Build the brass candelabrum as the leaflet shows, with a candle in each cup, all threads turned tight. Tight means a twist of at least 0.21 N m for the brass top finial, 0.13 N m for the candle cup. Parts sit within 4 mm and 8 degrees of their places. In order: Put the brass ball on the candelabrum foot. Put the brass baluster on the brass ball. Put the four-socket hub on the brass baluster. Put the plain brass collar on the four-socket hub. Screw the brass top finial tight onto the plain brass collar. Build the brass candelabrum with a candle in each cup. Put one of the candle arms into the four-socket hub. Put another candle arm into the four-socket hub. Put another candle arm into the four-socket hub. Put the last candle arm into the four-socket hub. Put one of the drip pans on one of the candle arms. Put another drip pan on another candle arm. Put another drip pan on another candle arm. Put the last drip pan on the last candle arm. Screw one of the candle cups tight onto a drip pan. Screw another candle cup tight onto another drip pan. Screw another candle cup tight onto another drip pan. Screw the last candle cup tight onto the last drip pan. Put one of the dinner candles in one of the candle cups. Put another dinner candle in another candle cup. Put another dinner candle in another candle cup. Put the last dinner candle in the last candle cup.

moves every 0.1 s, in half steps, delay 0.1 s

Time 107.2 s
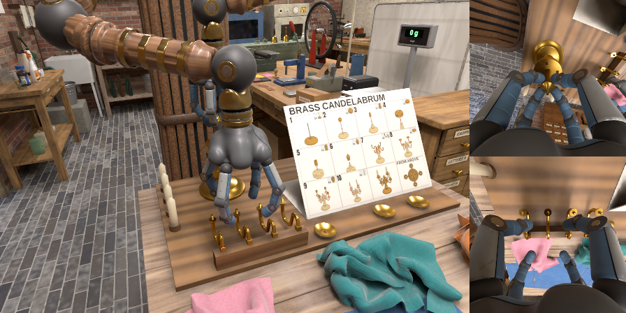C527 R501597383502600495590496456087t500446678i554500679m500553679r446500679e406505430 L485572448499600500597501476024t500522678i522500679m499478679r479500678e580472479

L501496502500596500500e493476493
L500498503500596500500
L500496503500596500500e493474493
L501496502500596500500
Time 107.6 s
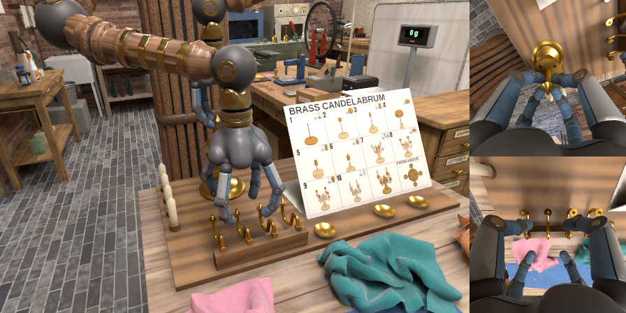C527 R501597383502600495590496456087t500446678i554500679m500553679r446500679e406505430 L485572448500600500556500417024t500522678i522500679m499479678r479500678e579467477

L501496502500590500500
L500496503498558501500m506519490r518496490e496490498
L500496503498522501500
Li480505489m507519490r518494490
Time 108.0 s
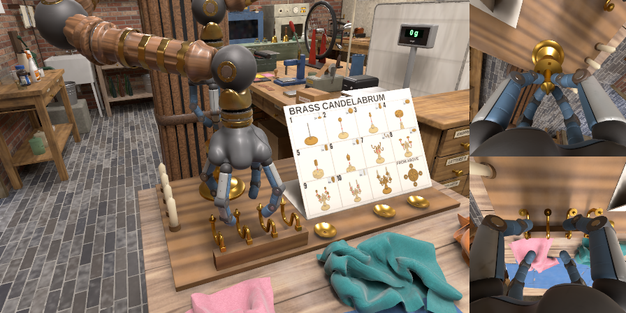C527 R501597383502600495590496456087t500446678i554500679m500553679r446500679e406505430 L485572448500600500499500400024t500522678i522498679m498479678r478502678e577463476

hold
hold
hold
Li480506489m508519489r518494490
hold
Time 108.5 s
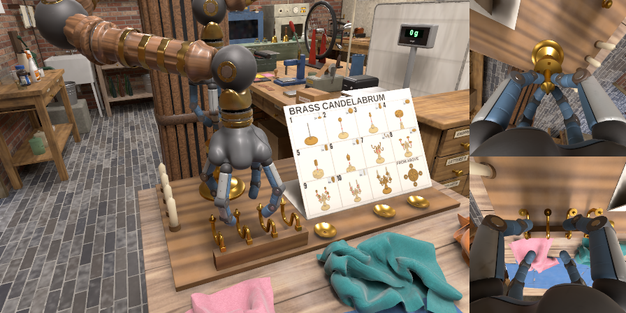C527 R501597383502600495590496456087t500446678i554500679m500553679r446500679e406505430 L485572448500600500497500400024t500522678i522499679m498479679r479501678e577462476

L498494501500502500500
hold
hold
L500494503500524500500t500487493i476507486m508522487r521493488
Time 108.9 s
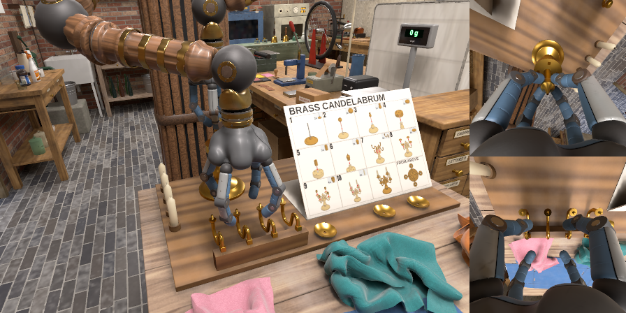C527 R501597383502600495590496456087t500446678i554500679m500553679r446500679e406505430 L485572448500600501497501400024t500522678i522499679m499479679r479501678e577462476

L500494503500544500500t500482490i469506480m507529481r528494482
L500494503500532500500t500481489i468506479m507530480r529494481
L500494503498512501500
Li468507479r529493481
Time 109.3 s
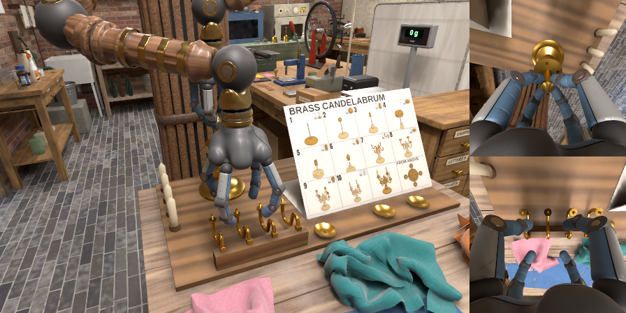C527 R501597383502600495590496456087t500446678i554500679m500553679r446500679e406505431 L485572448500600501477501403023t500522677i522499679m499479678r479501678e577462476

Lm508530480
L498494501500502500500
hold
L500494503500506500500
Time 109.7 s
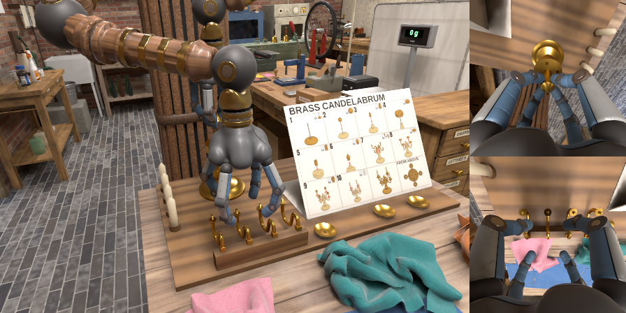C527 R501597383502600495590496456087t500446678i554500679m500553679r446500679e406505430 L485572448500600500477500403023t500522677i522499679m499479678r479500678e577462476

L500494503500524500500e499490498
L500494503500542500500
L500494503500532500500
hold
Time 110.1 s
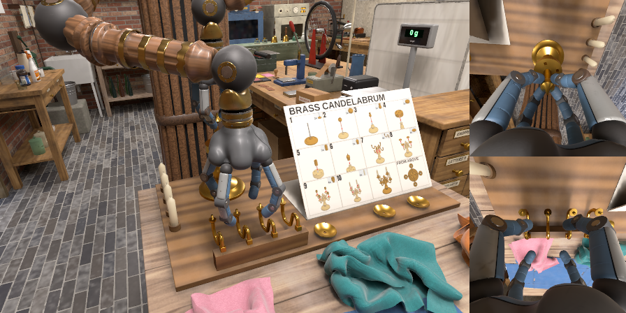C527 R501597383502600495590496456087t500446678i554500679m500553679r446500679e406505430 L485572448500600501459501409023t500522677i522499679m499479678r479501678e576460476

hold
Lt500486492i475504485m504524486r522496487
Lt500495498i491502496m502508496r508498496
Lt500501500i501500500m500499500r499500500
Lt500501500i501500500
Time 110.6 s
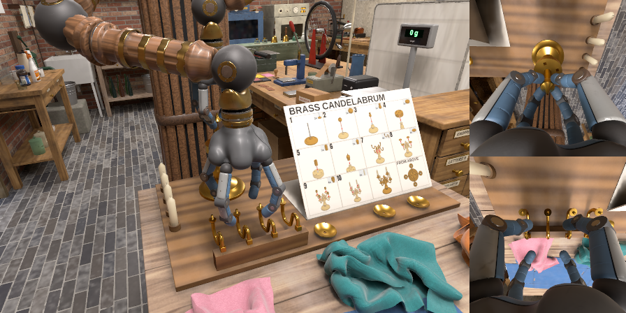C527 R501597383502600495590496456087t500446678i554500679m500553679r446500679e406505430 L485572448500600501457501410025t500522678i523499679m498478679r478501678e576460476

Lt500502499i502501499m501499499r499500499
Lt500502499i502501499m501499499r498500499
L501498502t500502499m500498499
Lt500501500
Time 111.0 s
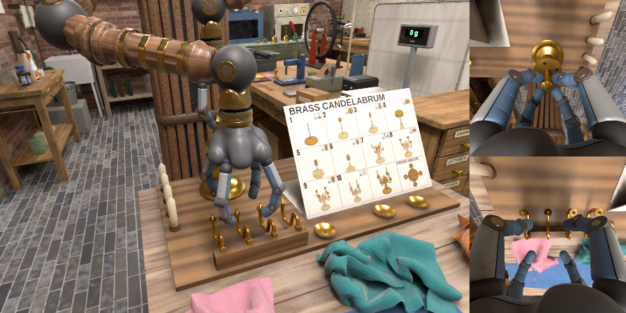C527 R501597383502600495590496456087t500446678i554500679m500553679r446500679e406505430 L485571448500600501457500410030t500525677i525499679m499476678r477501677e576460476

Lm500499500
Lt500500501i502500500m500498501r498500501
Lt500501501m501498501r498499501
L500498503t500502501r497499501
hold
Li500501500
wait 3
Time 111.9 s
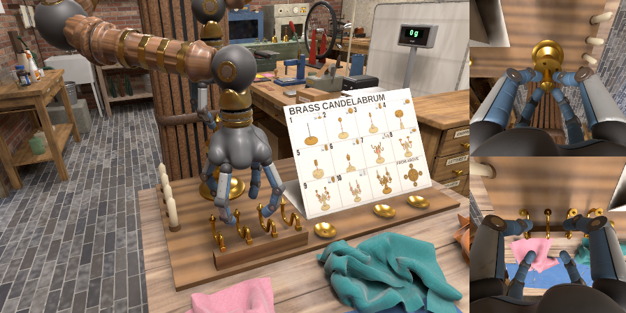C527 R501597383502600495590496456087t500446678i554500679m500553679r446500679e406505430 L485571448500600501457501410035t500527678i528500679m500473679r472500679e576460476

hold
L501500504
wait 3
L500500503t500496500i495500500m500505500r504500500
L500502503
Lt500496500i495500500m500505500r504500500
L500500503t500496500i494500500m500506500r505500500
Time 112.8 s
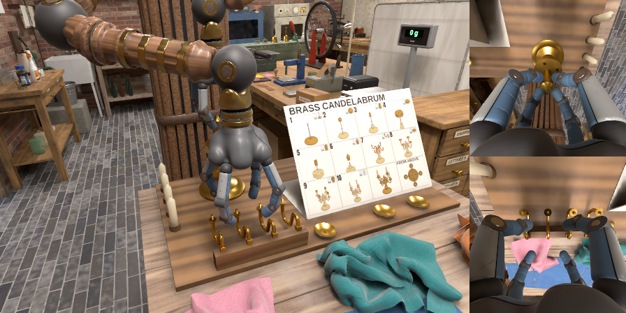C527 R501597383502600495590496456087t500446678i554500679m500553679r446500679e406505430 L485572448500600501457501410028t500524678i524500679m500476679r475500679e576460476

L500500503t500501500i500500499m500501499
L500500503500504500500i500500499m500500499r502500500
L500500503500514500500t500491495i485500492m500515492r513500493
L500500503498526501500t500481490i472500484m500528484r525500484
L501500502498532501500i471500484m500528484r525499484e496490498
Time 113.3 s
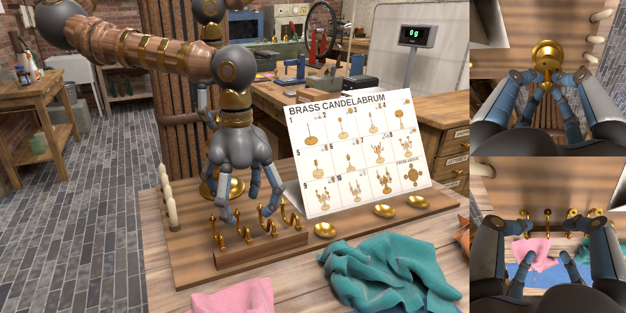C527 R501597383502600495590496456087t500446678i554500679m500553679r446500679e406505430 L485572448500600501452501412027t500524678i524500679m500477679r478501679e576460476

L500498503500530500500m502527484
L498498501500518500500t500481489i471503482m504530482r528497482
Lt500479487i468504479m506533479r532496479
Lt500477486i465505476m506536476r535495476
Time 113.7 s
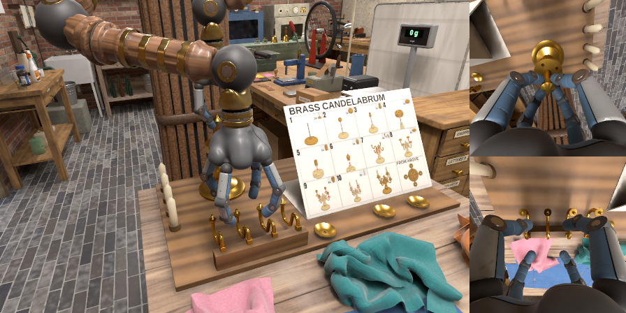C527 R501597383502600495590496456087t500446678i554500679m500553679r446500679e406505430 L485572448500600500436500423023t500522678i521497678m496479678r478503678e576458475

Lm507536475
Li465506476r535494476
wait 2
L498498504500520500500
L498498504500538500500t499477486i465507476m508536475r535493476
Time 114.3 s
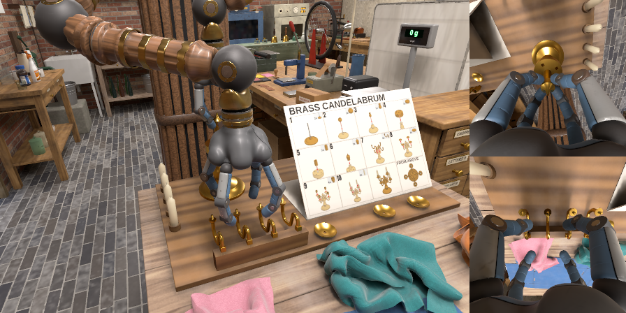C527 R501597383502600495590496456087t500446678i554500679m500553679r446500679e406505430 L485572448500600500435500424023t500521678i521497678m496479678r479503678e576458475

L498498504500528500500
Lt499477486i465508476m510536475r535491476
hold
hold
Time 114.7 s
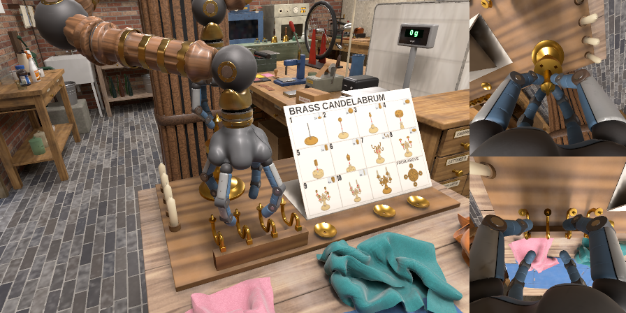C527 R501597383502600495590496456087t500446678i554500679m500553679r446500679e406505430 L485572448500600500425500434023t500521678i521497678m496479678r479503678e575458475

R500502500t500505500i495500500m500494500r506500500 Lt499477486i465510476m511536475r535490476
R500506497t500510500i489500500m500489500r511500500 L498498504500504500500
R502508499t500511500i489500500m500488500r512500500
R502506499t500511500i488500500m500488500r512500500
R502506496t500511500i488500500m500488500r512500500 Lt499477486i465511476m512536475r534489476
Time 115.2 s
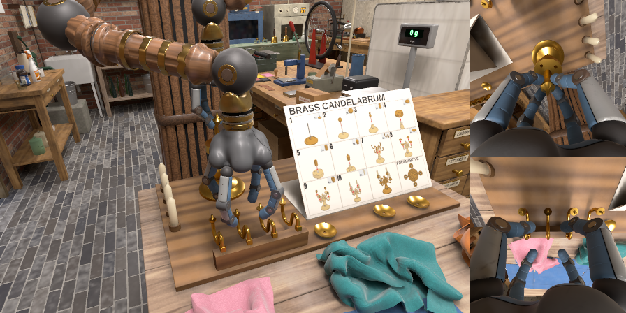C527 R501598382502600495590496456070t500455678i545500679m500545679r455500679e407505431 L485572448500600500424500435023t500521678i521497678m496479678r479503678e575458475

R502506496t500511500i488500500m500488500r512500500 Lt499477486m513536475
R502506499t500511500i488500500m500487500r513500500 Lt499477486i465512476r534488476
R500506497t500501500i497500499m500496499r504500499 Lt498477486
R500508497t500508497i487500495m500487494r513500494 Lt498477486m513536475r534488476
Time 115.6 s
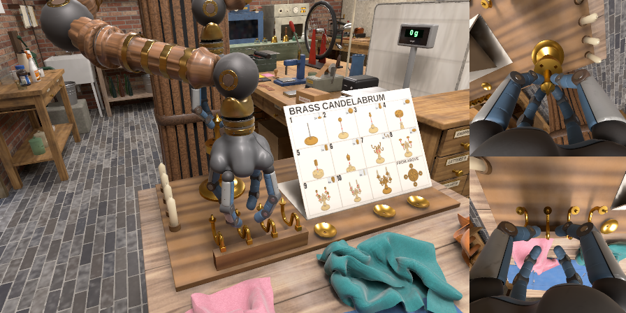C527 R502600381502600495590496456044t500468679i532500679m500531679r468500679e408506431 L485572448500600500424500435023t500521678i521498678m496479678r479502678e575458475

R500508497t500503500i496500500m500497500r504500500 Lt498477486i465512475
R500508500t500503501i498500501 Lt498477486r534488476
R500508500t500501502i501500503r498500503 Lt498477486m514536475r534487476
R502516499t500505498i493500497m500493497r507500497 Lt498477486
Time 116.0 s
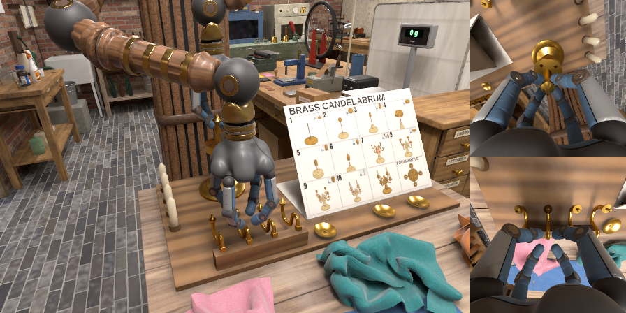C527 R502602380502600495590496456032t500473678i526500678m500525678r475500678e410507431 L485572448500600500424500435023t500521678i521498678m497479678r479502678e575458475

R502524496t500513494i481500491m500481491r518500491 Lt498477486i464513475
R500530497t500500501i501500500m500501500r499500500e526508506 Lt498477486
R500530500t500496502i506500503e523506506 Lt498477486r533490477
R498518501 Lt498477486
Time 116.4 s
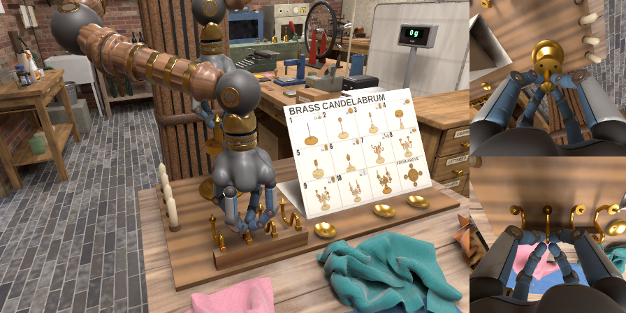C527 R502608379502600495590496456013t500481675i515500674m500514674r485500674e413509432 L485572448500600500424500435023t500521678i522499679m498479678r479499678e575458475

Lt498477485m513536474
Lt498477485r533491477
Lt498477485
R500498503t500502500i498500500m500498500r502500500 Lt498477485m514536474r532492477
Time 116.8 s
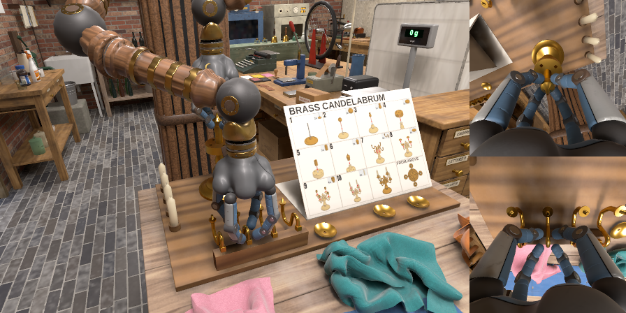C527 R502610379502600495590496456031t500474678i525500678m500525678r475500678e413509433 L485572448500600500424500435023t500522678i522499679m498479678r479499678e575458475

Rt500504500i496500500m500496500r504500500 Lt498477485
Lt498477486i463512474
Rt500504500i495500500m500496500r504500500 Lt498477486r532492478
Rt500504500i495500500m500496500r504500500 Lt498477486
Rt500504500i495500500m500496500r504500500 Lt498477486
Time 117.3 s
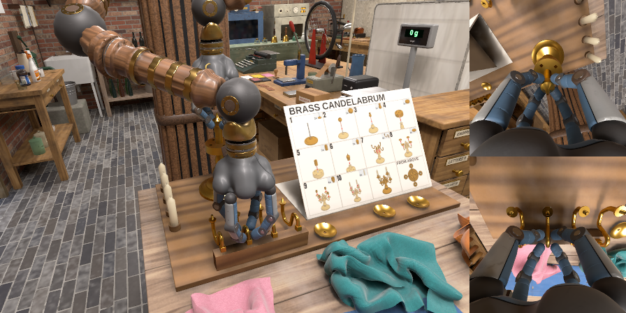C527 R502610379502600495590496456024t500478678i521500679m500522679r478500678e413509433 L485572448500600500424501435023t500522678i522499679m498479678r479499678e575458475

Rt500504500i495500500m500495500r504500500 Lt498477486r532493478
Rt500504500i500499500m500495500r505500500 Lt498477486m514536474
Rt500499500m501500500r505500500 Lt498477486
Rt500502498i494499497m500496497r504500498 Lt498476486
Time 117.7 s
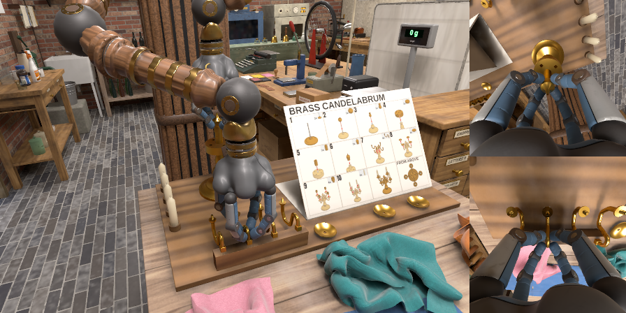C527 R502610379502600495590496456016t500482679i518501680m500518680r482500679e413509433 L485572448500600500424500435023t500522678i522499679m498479678r479499678e575458475

Rt500506496i488500494m499490494r508501495 Lt498476485
Rt500510494i483500491m499485491r513501491 Lt498476486m515536474
Ri486499492 Lt498476485
Rt500508496i490496495 Lt498476485r531493479
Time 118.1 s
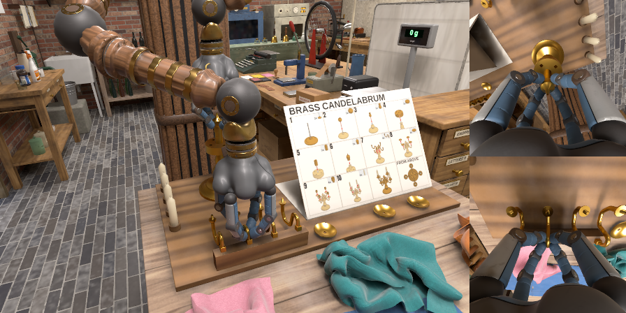C527 R502610379502600494590496456012t500484677i513503677m501516678r485499678e413509433 L485572448500600500424500435023t500522678i522499679m498479678r479499678e575458475

Rm498487493 Lt498476485
Ri491495495m497487493r511503494 Lt497476485r531494479
Rr510504494 Lt497476485
Lt498482489i470504481m508530480r524497485
Lt499494497i489504495m504510495r509498496
Ri491494495m496487493r510505494 Lt500501500i501500500m500499500r499500500
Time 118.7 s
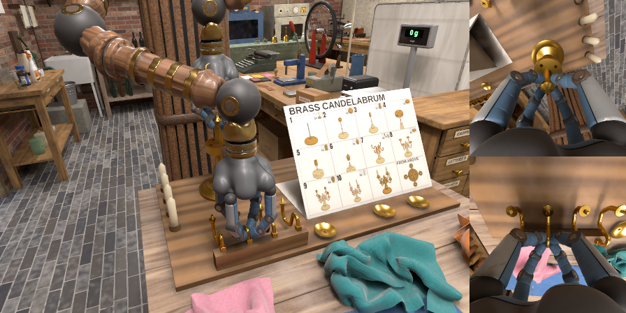C527 R502610379502600494590496456011t500485677i513503677m502516677r486498677e413509433 L485572448500600500424500435023t500522678i522499679m498479678r479499678e575458475

Lt500501500m501499500
L498498501t500502500i501501500m501499500r499499500
Rt500507496i491493495m495487493 Lt500502499i501501499m501499499r498499499
Lt500506499i506501499m502494499r494500499
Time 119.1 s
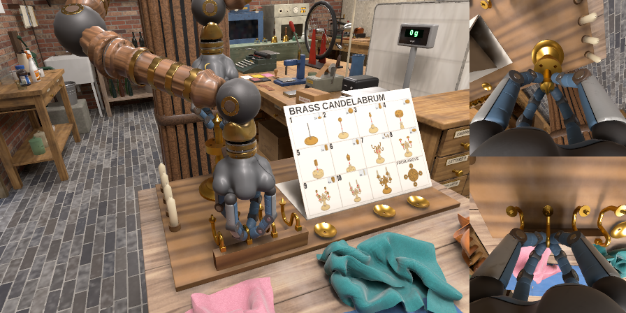C527 R502610379502600494590495456011t500485677i513503677m502516677r486498677e413509433 L485572448500600501424500435028t500524678i524498679m497477679r477499678e575458475

Ri491492495r510506494 Lt500512501i513501499m503486499r487501500
Lt500516501i517501500m503480499r483501501
Lt500512501m501486500
Li507500501m500493501
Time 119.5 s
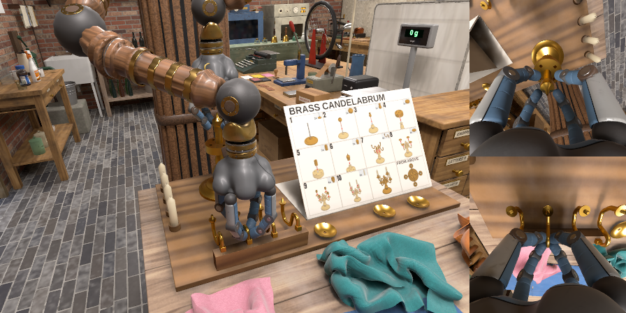C527 R502610379502600494590495456011t500485677i513502677m502516677r486498677e413509433 L485572448500600501423500436050t500535678i534500678m500465678r467499678e575458475

Ri491491495m494487493r511507494
R499492506
R499474506
R499452506
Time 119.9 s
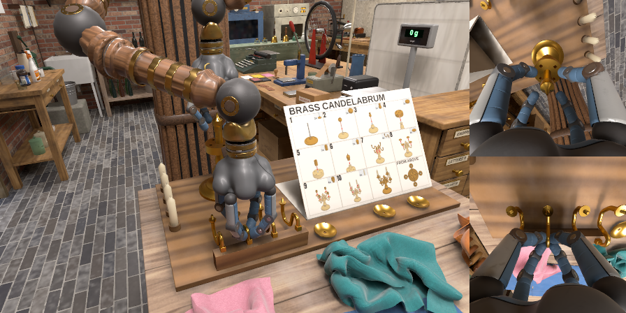C527 R502610379502600494590495456012t500485677i513502677m501516678r486499677e413509433 L485572448500600501423500436064t500541679i542500679m500458679r459500679e575458475

R496438508i493491496m493489494r508508496
R490440514500496500500t500505497i495493497m494492495r505507497 L501492504
R481446533501472502500m494491495r506508496e469476487 L500462503
R468452552501448504500t499506497i493492496m494489494r509508495e454472486 L502432503500498500500
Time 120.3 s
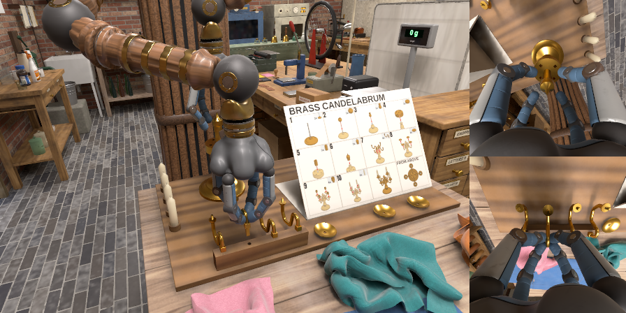C527 R501599380503600494590495457011t500485677i513502678m501515677r486498677e408506431 L485571448500600500423500436064t500541679i542500679m500458679r459500679e575458475

R459456570502434506500t499508496i491492495m493488493r511509494e440472491 L516422516500492500500
R451460583502426506500t499508496m493487493e435476494 L535430532500484500500
R449462587503422505500e436472496 L559470549500474500500
R450462589503422505500t499508496i491491495r509509495e442468497 L578514563500466500500
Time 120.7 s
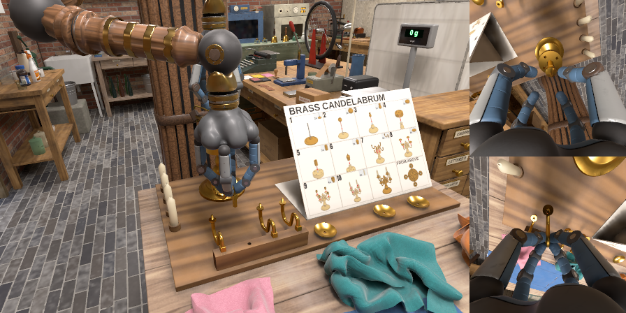C527 R493590394502600494600498502011t500485677i514501678m502515677r486498677e393500429 L489556451500600500428500431064t500541679i542500679m500458679r459500679e581447479

R450462589505422507500t499508496e446468499 L586536567500462500500
R449462587505422507500e450462498 L586538567502460499500
R449462587503422505500e453458499 L586536567502462499500
R447462588505422504500e454456501 L585536565502462499500
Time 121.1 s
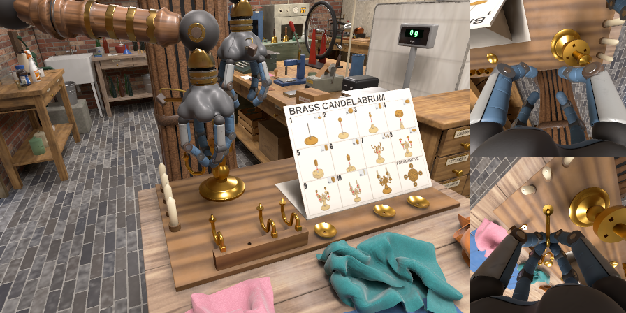C527 R481582413501600496582501557010t500485677i514501678m502515677r486498677e379492429 L506562464500600500450500414064t500541679i542500679m500458679r459500679e597448492

R446464587505424504500e457454501 L584542561502460499500
R451464580503428505500 L586548552500460500500
R463474562503444505500 L587552544500460500500
R477482540504464502500 L587558537502460499500
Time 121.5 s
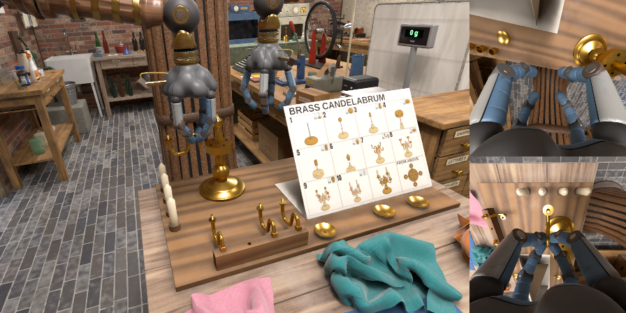C527 R470574431500600498538502593010t500485677i514501678m502515677r486498677e368482429 L525571477500600500478500403064t500541679i542500679m500458679r459500679e612453510

R488492518503482500500t500507496i488499493m498488493r511502494 L586564525500460497500
L585568516499460498500
L582572509500460500500
R500498503 L579574505500462500500
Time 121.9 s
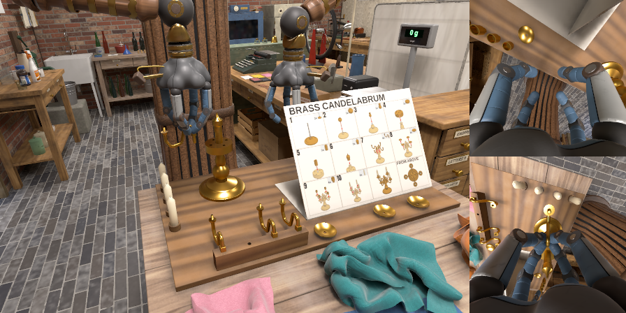C527 R467572437500600499521501598009t500486677i513502677m502514677r487496677e365479430 L544585483500600500509500400064t500541679i542500679m500458679r459500679e622462528

R500498503501500502500 L577572502499464498500
L570568499499464498500
L553552499499472498500e502530520
L533532499499484498500e500520510
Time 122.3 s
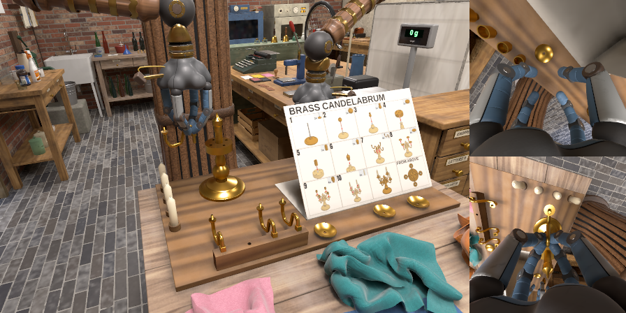C527 R467572437499600500521500598008t500486677i512502677m502514677r487496677e366479430 L561601483499600501537501407064t500541679i542500679m500458679r459500679e626473541

L514514500499492498500e498510501
Le499504498
hold
hold
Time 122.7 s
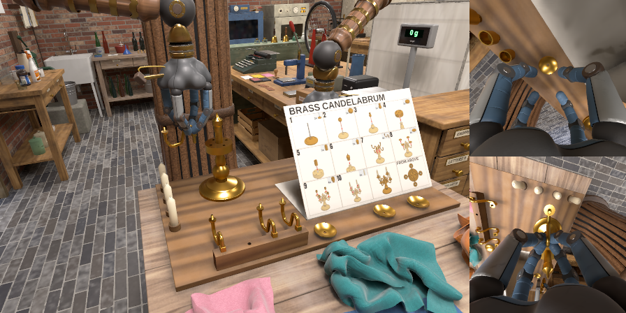C527 R467572436499600500522500598008t500486677i512502677m502514677r487496677e366479430 L566606482500600500544500410064t500541679i542500679m500458679r459500679e626475543

hold
L498498501
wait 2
R497500502 L497498500
hold
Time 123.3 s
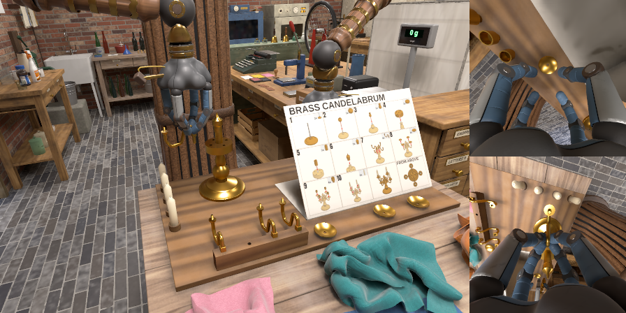C527 R467572436499600500522500598008t500486677i512502677m502514677r487496677e366479430 L566606482500600500544500410064t500541679i542500679m500458679r459500679e626475543

hold
hold
R516500513499498498500
R536502526499496498500
R541504530499496498500
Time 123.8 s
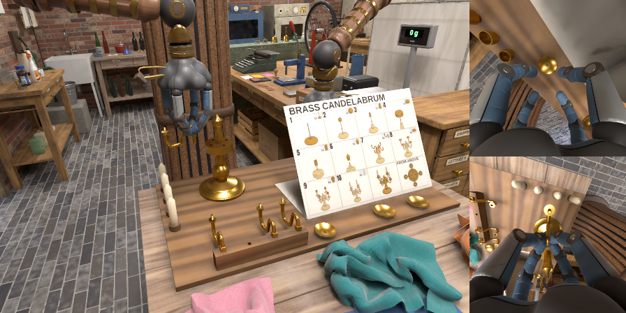C527 R469572437500600500521500598008t500486677i512502677m502514677r487496677e367480429 L566606482500600500544500410064t500541679i542500679m500458679r459500679e626475542

R537508525499496498500
R521512517
R506514508500498500500
R500512503
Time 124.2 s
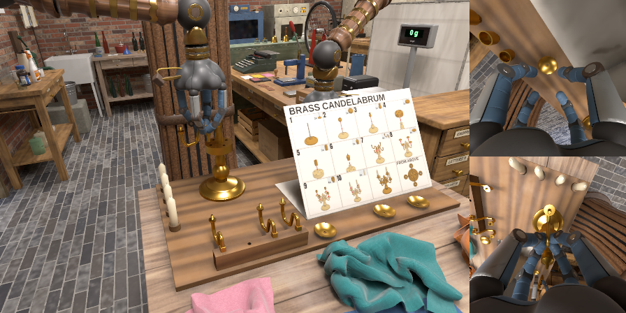C527 R477574442500600499518501598008t500486677i512502677m502514677r487496677e375483428 L566606482500600500544500410064t500541679i542500679m500458679r459500679e626475542

R497508502
R496506501
R498506501
R498506501
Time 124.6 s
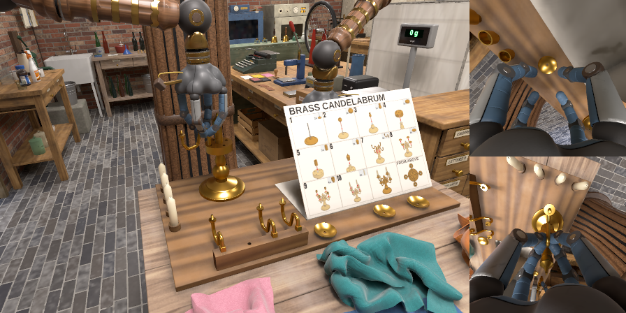C527 R477576443500600499518500598008t500486677i512502677m502514677r487496676e375484428 L566606482500600500544500410064t500541679i542500679m500458679r459500679e626475542

hold
hold
R496504498
R494502499
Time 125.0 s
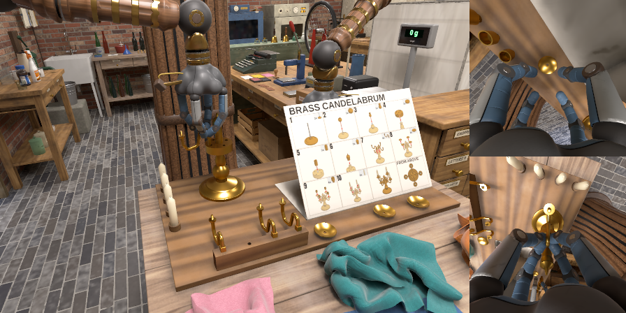C527 R477577443500600499518500598008t500486677i512501677m503514676r487496676e375485428 L566606482500600500544500410064t500541679i542500679m500458679r459500679e626475542

R496502498
R499502498
R503502500
R502502503
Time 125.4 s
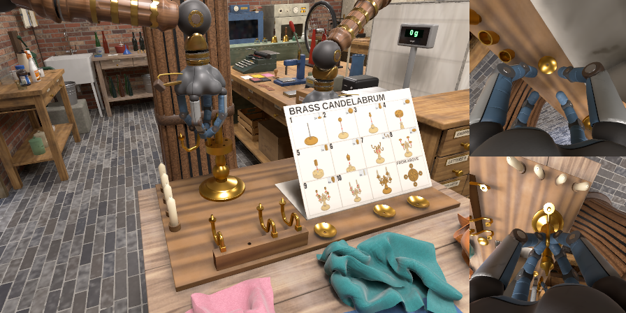C527 R477577442501600500518500598008t500486677i512501677m503514676r487496676e375485428 L566606482500600500544500410064t500541679i542500679m500458679r459500679e626475542

R501502504
R501502504
R498502504t500505497
R495500503
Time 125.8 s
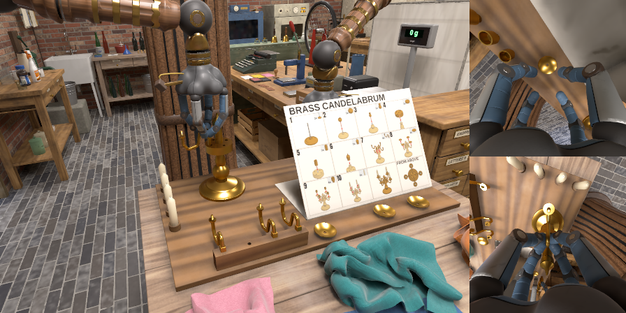C527 R477577443500600499518500598007t500487677i511501676m503514676r487496676e376485428 L566606482500600500544500410064t500541679i542500679m500458679r459500679e626475542

R494500502
R493502500
R493500497
hold
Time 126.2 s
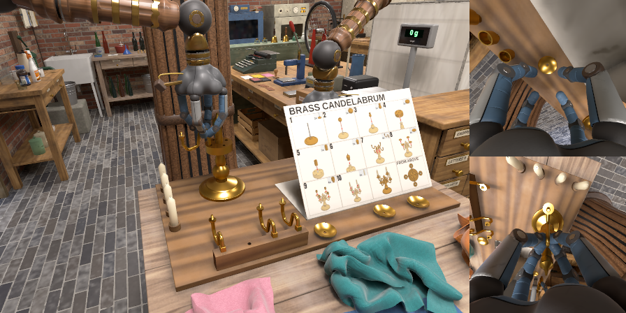C527 R477577443501600499518501598007t500486677i511500676m503514676r487496676e375485428 L566606482500600500544500410064t500541679i542500679m500458679r459500679e626475542

R498500501
R501500502
hold
hold
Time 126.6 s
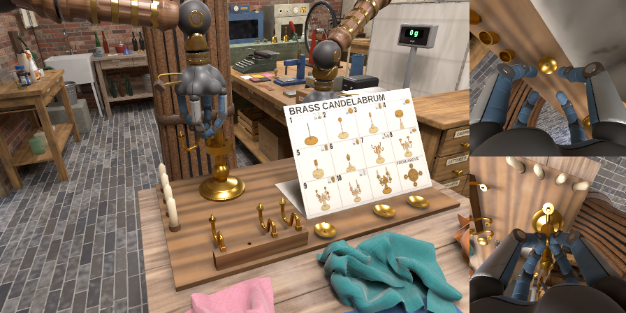C527 R477577442500600499518500598007t500486677i511500676m503514676r487496676e375485428 L566606482500600500544500410064t500541679i542500679m500458679r459500679e626475542

hold
R498510501
R500520503e504508499
R498524504e503510500
R497528502e504514502 L498498501
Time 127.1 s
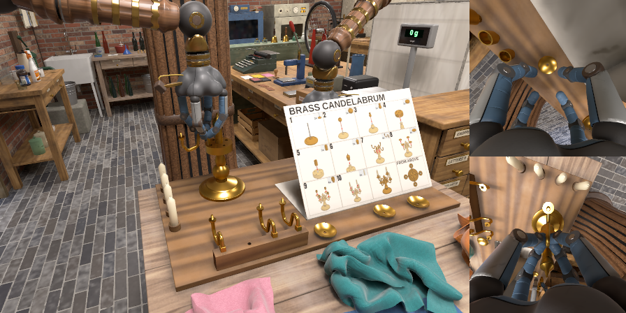C527 R477578443501600499518500598007t500487676i510499676m504513676r488495676e376485428 L566606482500600500544500410064t500541679i542500679m500458679r459500679e626475542

R496528501e504514502
hold
Rm495490495
hold
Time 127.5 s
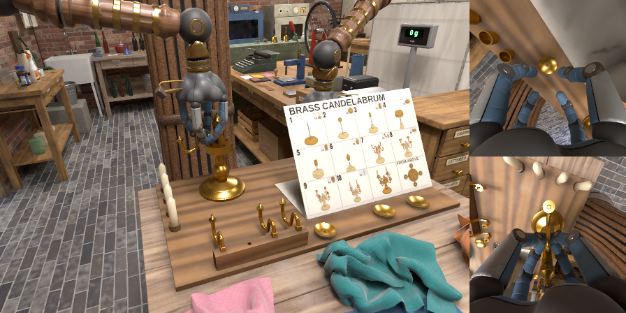C527 R477581442500600500518500598008t500486677i510499676m505513676r487495676e376487428 L566606482500600500544500410064t500541679i542500679m500458679r459500679e626475542

hold
hold
Rt500499500i501501500m495498500r501505500
Rt500498501i502501501m495500501r499505501
